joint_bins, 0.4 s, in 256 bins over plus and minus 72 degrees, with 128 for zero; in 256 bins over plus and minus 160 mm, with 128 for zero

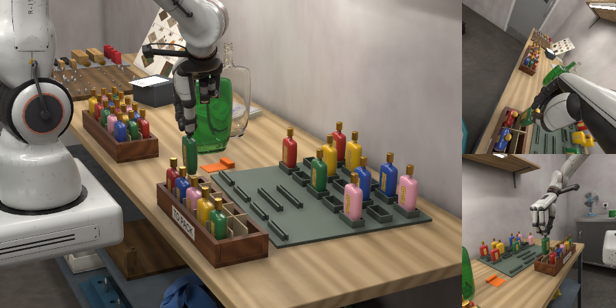R joints -5 -4 135 39 53 -122, 434 169 204, 3 2 -100, 27 96 2, 5, tips 22 53 177, 34 80 178, 9 80 178, -15 61 79, -31 59 72. Torso joints 538. Base. Camera -211 -1328 742, 42 84 -35, 89 -45 0

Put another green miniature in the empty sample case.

128 127 130 130 127 126 0 128 128 128 128 128 128 128 128 128 128 128 128 128 128 128 128 128 128 128
